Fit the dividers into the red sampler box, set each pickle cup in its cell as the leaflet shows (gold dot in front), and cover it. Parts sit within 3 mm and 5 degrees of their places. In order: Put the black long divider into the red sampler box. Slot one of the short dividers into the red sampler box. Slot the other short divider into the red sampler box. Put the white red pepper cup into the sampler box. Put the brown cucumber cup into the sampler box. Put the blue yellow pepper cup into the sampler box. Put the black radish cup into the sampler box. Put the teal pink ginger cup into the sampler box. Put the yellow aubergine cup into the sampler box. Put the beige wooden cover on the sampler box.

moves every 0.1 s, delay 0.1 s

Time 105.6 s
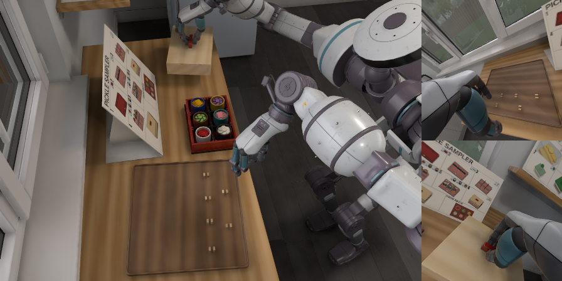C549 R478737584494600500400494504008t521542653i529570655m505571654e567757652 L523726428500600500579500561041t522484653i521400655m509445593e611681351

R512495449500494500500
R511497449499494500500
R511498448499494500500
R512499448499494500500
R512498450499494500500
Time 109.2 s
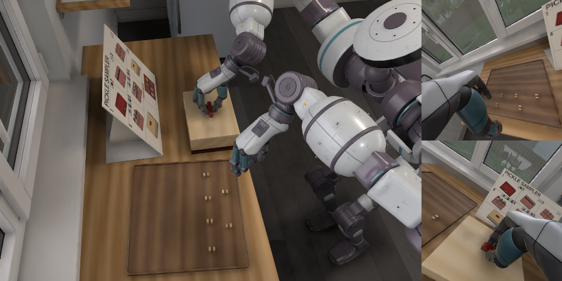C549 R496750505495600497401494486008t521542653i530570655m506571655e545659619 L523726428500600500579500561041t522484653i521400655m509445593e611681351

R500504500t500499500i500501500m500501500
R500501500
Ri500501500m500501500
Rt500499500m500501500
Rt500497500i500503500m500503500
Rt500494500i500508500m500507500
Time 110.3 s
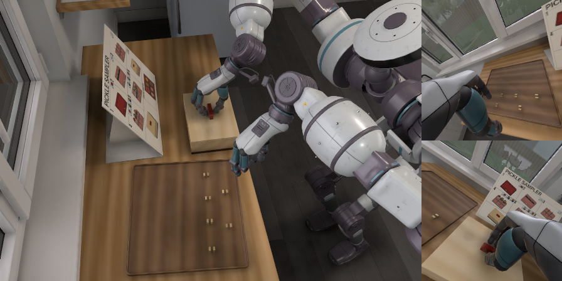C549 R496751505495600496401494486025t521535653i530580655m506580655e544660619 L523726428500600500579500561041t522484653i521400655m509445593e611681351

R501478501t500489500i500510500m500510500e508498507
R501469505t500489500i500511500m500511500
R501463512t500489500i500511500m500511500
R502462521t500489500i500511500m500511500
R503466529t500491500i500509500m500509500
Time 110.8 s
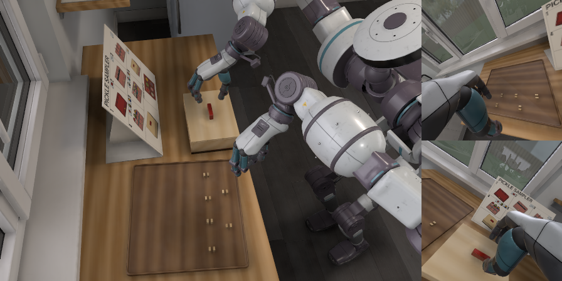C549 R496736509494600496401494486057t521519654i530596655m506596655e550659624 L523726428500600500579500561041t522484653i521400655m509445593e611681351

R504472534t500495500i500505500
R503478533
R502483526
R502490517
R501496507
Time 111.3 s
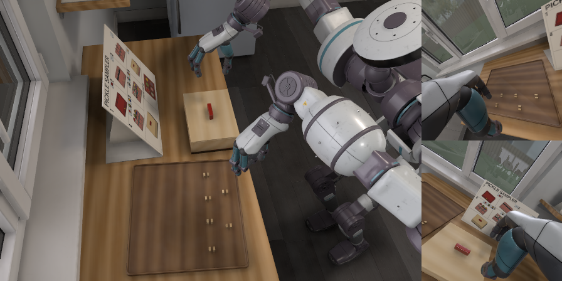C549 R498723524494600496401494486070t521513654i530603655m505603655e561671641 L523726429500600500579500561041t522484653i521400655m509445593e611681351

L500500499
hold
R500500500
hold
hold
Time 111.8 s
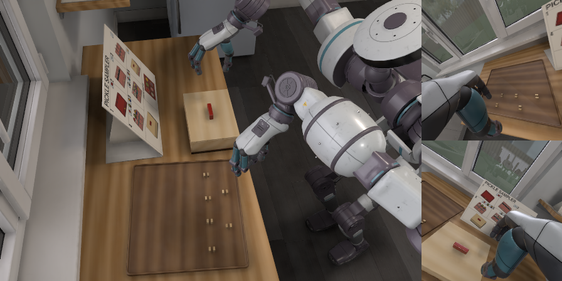C549 R498722525495600497401494486070t521513654i530603655m505603655e562673642 L523726428500600500579500561041t522484653i521400655m509445593e611681351

hold
hold
hold
hold
hold
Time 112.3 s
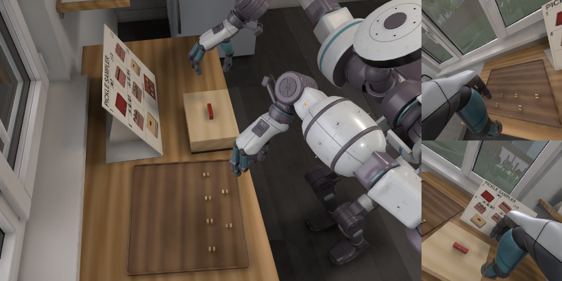C549 R498722525495600497401494486070t521513654i530603655m505603655e562673642 L523726428500600500579500561041t522484653i521400655m509445593e611681351

hold
hold
hold
hold
hold
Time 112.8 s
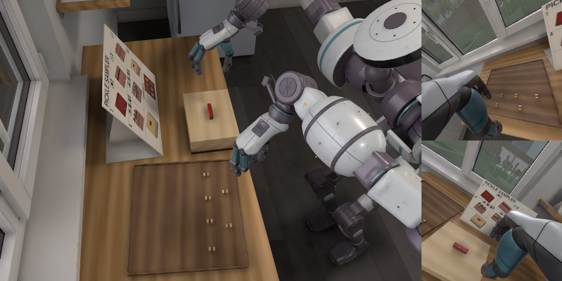C549 R498722525495600497401494486070t521513654i530603655m505603655e562673642 L523726428500600500579500561041t522484653i521400655m509445593e611681351

done
